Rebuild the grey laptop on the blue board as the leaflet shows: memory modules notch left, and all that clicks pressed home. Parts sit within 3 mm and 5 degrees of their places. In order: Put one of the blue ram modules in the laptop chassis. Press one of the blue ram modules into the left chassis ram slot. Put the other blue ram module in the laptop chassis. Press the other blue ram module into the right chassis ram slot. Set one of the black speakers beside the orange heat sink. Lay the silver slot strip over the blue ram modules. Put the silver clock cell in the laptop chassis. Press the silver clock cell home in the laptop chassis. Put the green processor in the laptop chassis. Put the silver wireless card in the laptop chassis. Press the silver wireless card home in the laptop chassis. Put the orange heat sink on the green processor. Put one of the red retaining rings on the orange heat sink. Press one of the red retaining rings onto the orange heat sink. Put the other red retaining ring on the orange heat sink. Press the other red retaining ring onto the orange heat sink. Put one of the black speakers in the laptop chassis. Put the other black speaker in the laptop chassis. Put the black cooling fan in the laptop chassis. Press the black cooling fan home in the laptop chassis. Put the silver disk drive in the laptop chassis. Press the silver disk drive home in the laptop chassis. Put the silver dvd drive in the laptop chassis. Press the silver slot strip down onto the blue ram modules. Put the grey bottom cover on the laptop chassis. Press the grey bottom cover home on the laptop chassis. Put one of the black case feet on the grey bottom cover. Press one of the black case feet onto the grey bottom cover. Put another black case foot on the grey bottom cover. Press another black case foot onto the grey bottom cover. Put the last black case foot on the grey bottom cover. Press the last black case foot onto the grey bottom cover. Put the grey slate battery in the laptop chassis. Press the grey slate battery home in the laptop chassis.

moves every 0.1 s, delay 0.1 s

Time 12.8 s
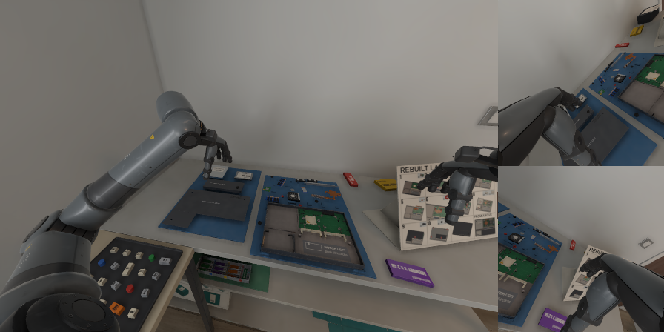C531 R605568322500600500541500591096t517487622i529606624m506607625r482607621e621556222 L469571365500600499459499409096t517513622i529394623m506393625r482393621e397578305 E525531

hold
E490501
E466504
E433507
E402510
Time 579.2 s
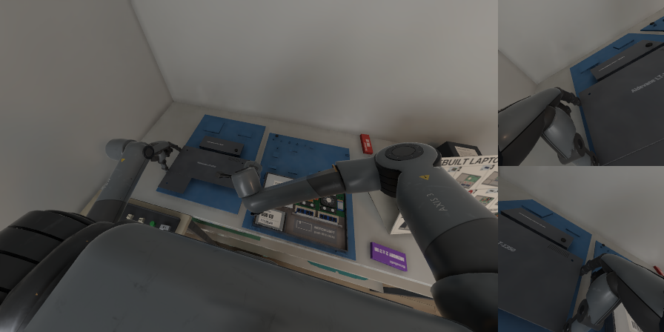C557 R493652333488599506537499593062t517491622i528595626m506544575r487540567e572570291 L408653356513599498483500401067t517509622i529395624m506456575r487460567e399607245 E515557

Li499506502
Li499506501
Rt508500501 Li499506501
L504499499
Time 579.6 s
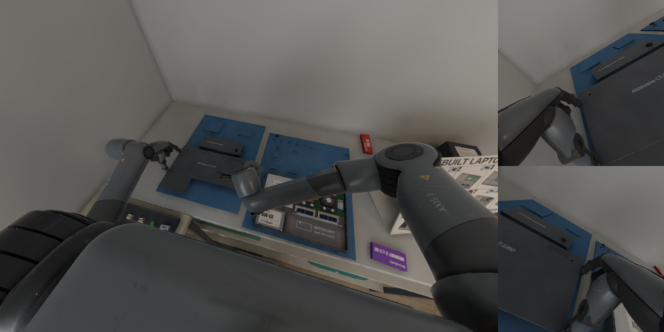C557 R493652333488599506537499593062t517491622i528595626m506544575r487540567e572569291 L408653356513599498483500401064t518509622i528401625m506456575r487460567e399607245 E515557

R496493501i500498501 L504494499
R496487501e499493503 L505489499i499504501
R497482500t508501500e500489504 L507485498
R499480498i500499500 L510482497i499505501
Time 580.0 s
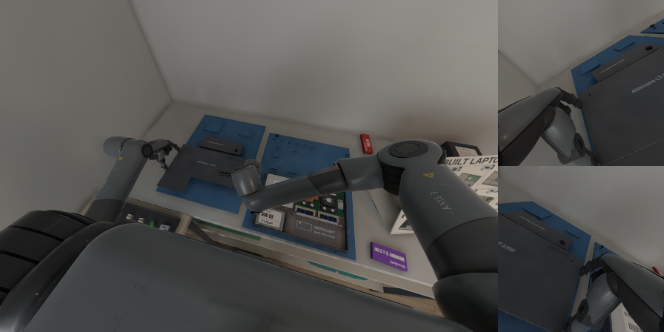C557 R493649333488599506537499593063t517490622i528595626m506544575r487540567e573568292 L408649356512599498483500402063t517509622i528403625m506456575r487460567e398607244 E515557

R508484495 L518486494
R518491492i500500499 L528492489
R525496489i500501500e522493492 L535497487
R527497488t508501501i500501500e524492490 L537498487
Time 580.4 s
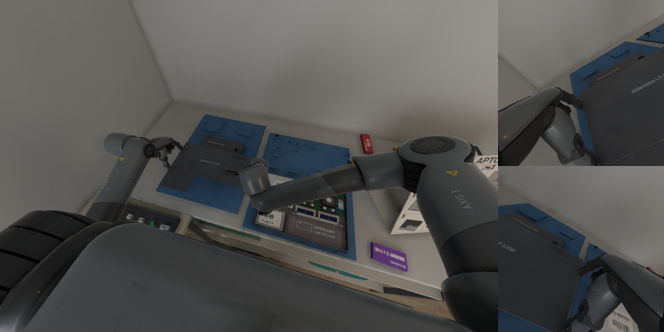C557 R500644330488599506537499593062t517491622i528595626m506544575r487540567e579564290 L415644353512599498483500401063t517509622i528404626m506456575r487460567e399607243 E515557

R527498489e523493489 L537499487i500504501
R526499489t508501500e524494487 L536500487
R526498489t508501500e523493486 L536500487
R527498488i500501500e522492485 L537500487
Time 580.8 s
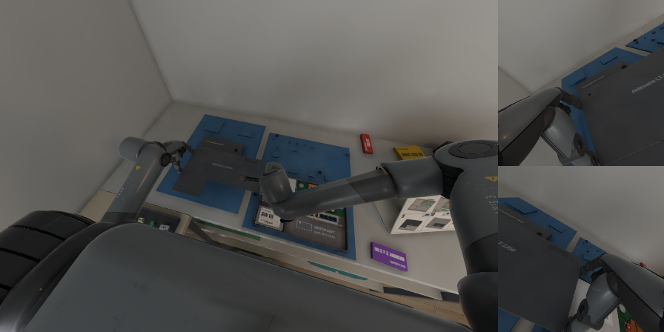C557 R514644325488599506536499593063t517491622i528596626m506544575r487540567e591560285 L429644348512599498483500401062t517509622i528405626m506456575r487460567e403610239 E515557

R527498488t508500500e522493483 L537500486
R527499489e521493482 L537500486t507500500
R527499489i500500499e521491481 L536499486i500503500
R526498489i500501499e520490480 L536499486i500502500
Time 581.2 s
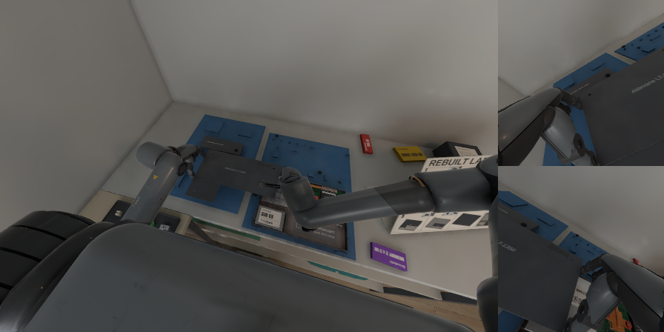C557 R527644320488599506536499593063t517491622i528597626m506544575r487540567e601556277 L442644343512599498483500401062t517509622i528405626m506456575r487460567e408612236 E515557

R526498489i500502499e519492478 L536500487
R527498489e518493476 L536500487t507499501
R527499488i500501500e517492475 L537499486t508500500
R527499488i500499500e515491475 L536499486
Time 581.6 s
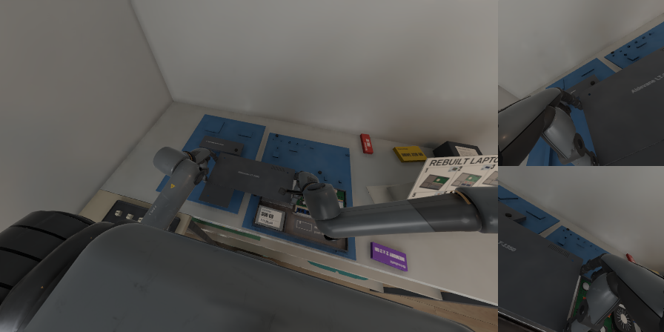C557 R541644315488599506537499593063t517491622i528598625m506544575r487540567e611552266 L456644338512599498483500401063t517509622i528405626m506456575r487460567e414615234 E515557

R526498489t509500500e514490474 L536499487
R526498489e514489474 L536500487t507500500
R526498489i500499500e511489472 L536500486
R526499489i500498501e511489471 L536500486
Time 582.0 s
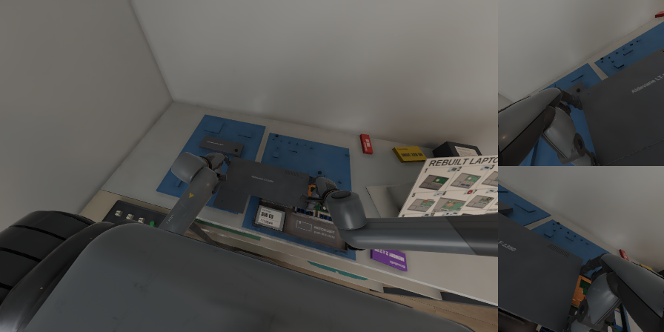C557 R554644310488599506537499593062t517492622i528597625m506544575r487540567e618547253 L470644333512599498483500401062t517509622i528405626m506456575r487460567e420616232 E515557

R527498489e507490471 L536499487
R526499488i500498501 L536499487
R526499488 L536499486i499503501e507503505
R526499489e504494467 L536499486e502502509
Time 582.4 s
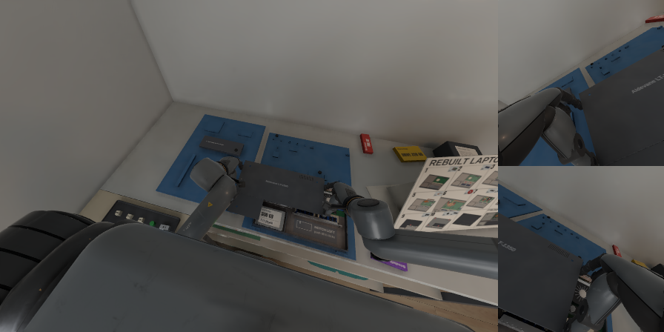C557 R568644304488599506537499593062t517492622i528596626m506544575r487540567e622542239 L483644328512599498483500401062t517509622i528405626m506456575r487460567e426618232 E515557

R526498489 L535500486e505503509
R526498489 L536500486e504504513
R525499490 L535500487i500502500e506504513
R523501490i500499500 L532501488i500501500
